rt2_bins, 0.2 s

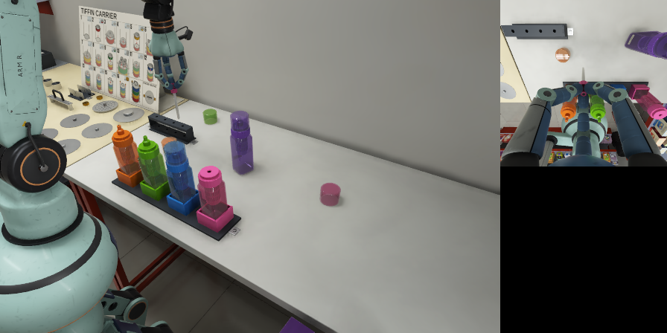R 403 88 268, 0 1 -100, -35 -94 -1, 5, tips 0 -10 146, 9 5 146, -10 5 146. Base. Camera -105 -773 671, 55 59 -59, 71 -70 -5

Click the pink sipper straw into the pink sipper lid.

0 113 94 135 128 128 128 255 128 128 128 128 128 128 128 128 128 128 128 128
